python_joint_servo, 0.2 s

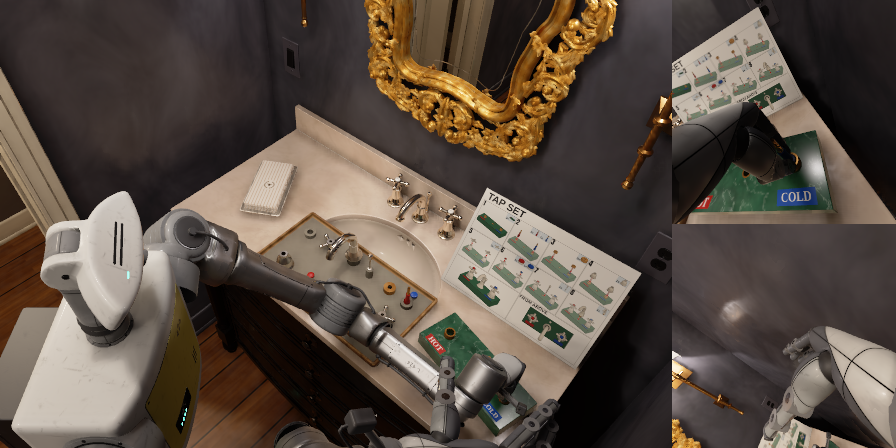R joints 60 33 -2 139 36 -101 122, 584 -147 687, 50 85 -13, 86 -51 -3, 104, tips 9 -10 133, 25 112 135, 7 113 135, -11 113 131. L joints 50 12 -45 60 3 -85 99, 793 131 79, 13 -7 -99, -63 -77 -3, 3, tips 16 -36 134, 17 -61 136, 7 -48 67, -11 -47 60. Torso joints 920. Base. Camera 402 -435 1288, -1 67 -74, 100 0 -1
right.servo_j([1.049, 0.573, -0.035, 2.429, 0.631, -1.761, 2.126])
right.gripper.move(0.104)
right.move_thumb(0.009, -0.010, 0.133)
right.move_index(0.025, 0.112, 0.135)
right.move_middle(0.007, 0.113, 0.135)
right.move_ring(-0.011, 0.113, 0.131)
left.servo_j([0.869, 0.202, -0.788, 1.053, 0.060, -1.487, 1.726])
left.gripper.move(0.003)
left.move_thumb(0.016, -0.036, 0.134)
left.move_index(0.017, -0.061, 0.136)
left.move_middle(0.007, -0.048, 0.067)
left.move_ring(-0.011, -0.047, 0.060)
torso.move(0.920)
base.move(0.000, 0.000, 0.000)

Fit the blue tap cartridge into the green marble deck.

right.servo_j([1.049, 0.573, -0.035, 2.430, 0.631, -1.761, 2.126])
left.servo_j([0.868, 0.203, -0.788, 1.053, 0.060, -1.487, 1.727])
left.move_thumb(0.016, -0.036, 0.133)
left.move_index(0.017, -0.063, 0.136)
left.move_ring(-0.011, -0.046, 0.060)
